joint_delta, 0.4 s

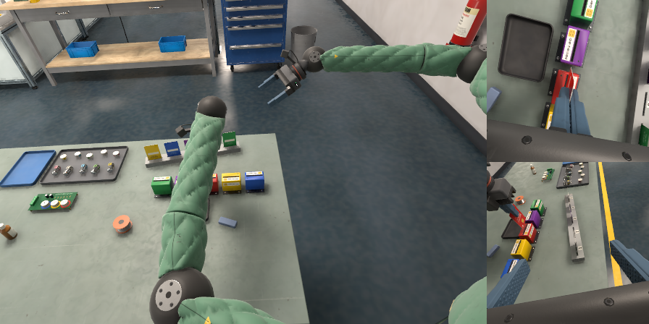R joints 105 65 -106 93 -48 37 -44, 906 -394 240, 53 67 -52, 79 -62 0, 110. L joints 82 11 -74 73 -118 103 96, 938 -61 137, 21 17 -96, 64 -77 0, 0. Torso joints 568. Camera 383 381 791, 47 -55 -69, -79 -61 -5

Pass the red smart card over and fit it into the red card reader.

L489493535468561510476501
